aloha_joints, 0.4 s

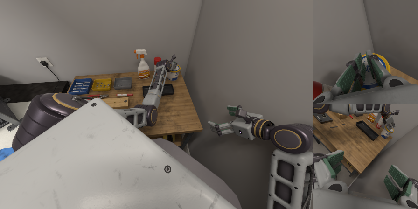R joints 10 18 -21 131 47 -88 147, 461 -19 254, 31 67 -68, 95 -28 16, 112. L joints 36 0 28 64 10 -38 150, 838 458 141, 88 11 -46, 12 -99 -1, 14. Torso joints 421. Camera 77 43 699, 47 38 -80, 62 -78 0
[0.627, 0.002, 0.484, 1.125, 0.180, -0.668, 2.621, 0.12, 0.173, 0.307, -0.362, 2.293, 0.822, -1.535, 2.569, 1.00, 0.421]

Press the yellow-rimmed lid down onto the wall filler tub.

[0.640, 0.014, 0.488, 1.047, 0.177, -0.642, 2.615, 0.12, 0.184, 0.303, -0.366, 2.281, 0.822, -1.537, 2.570, 1.00, 0.421]
